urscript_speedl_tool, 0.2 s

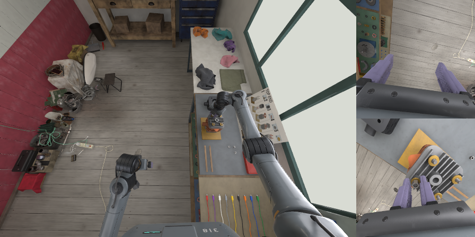R 255 782 374, 0 100 0, 73 0 -69, 22. L -202 720 26, 0 100 0, -100 0 -3, 94. Base. Head -2 66. Camera 1009, 0 92 40, 100 0 0

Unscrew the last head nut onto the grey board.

speedl(in_tool([0.001, -0.002, -0.003, 0.00, 0.00, 2.05]), a=5) # right
rq_move(195) # right
speedl(in_tool([0.000, 0.000, 0.000, 0.00, 0.00, 0.00]), a=5) # left
rq_move(0) # left
set_base([0.000, 0.000, 0.00])
set_head([0.00, 0.00])
